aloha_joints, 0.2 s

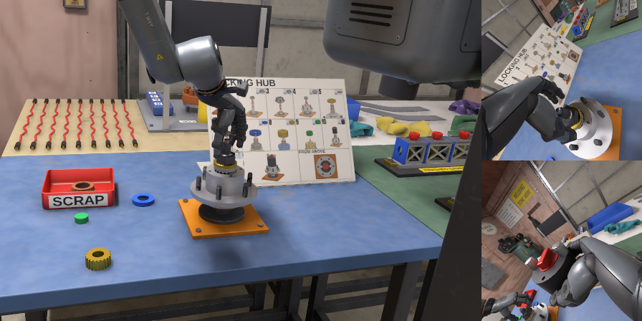R joints -67 62 12 125 12 30 114, 349 -353 344, 41 88 -26, 91 -42 0, 77, tips 10 1 123, 28 93 125, 6 95 125, -17 95 121. L joints 92 45 -131 97 -48 -4 146, 479 20 176, 0 0 -100, -50 87 0, 67, tips 17 -4 124, 27 -89 125, 6 -88 125, -13 -40 66. Torso joints 907. Base. Camera -294 539 505, 76 -55 -36, -56 -83 8
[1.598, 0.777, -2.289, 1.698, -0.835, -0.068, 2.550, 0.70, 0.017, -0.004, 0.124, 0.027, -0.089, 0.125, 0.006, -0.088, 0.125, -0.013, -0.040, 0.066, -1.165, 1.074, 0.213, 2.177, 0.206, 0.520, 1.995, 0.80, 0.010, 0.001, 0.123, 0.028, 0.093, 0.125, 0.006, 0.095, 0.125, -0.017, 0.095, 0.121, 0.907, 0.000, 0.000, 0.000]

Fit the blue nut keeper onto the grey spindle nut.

[1.655, 0.800, -2.312, 1.744, -0.813, -0.063, 2.557, 0.70, 0.018, -0.004, 0.124, 0.027, -0.089, 0.125, 0.006, -0.089, 0.125, -0.013, -0.040, 0.066, -1.176, 1.070, 0.222, 2.189, 0.203, 0.516, 1.995, 0.64, 0.018, 0.044, 0.118, 0.027, 0.068, 0.124, 0.005, 0.082, 0.124, -0.016, 0.088, 0.122, 0.908, 0.000, 0.000, 0.001]
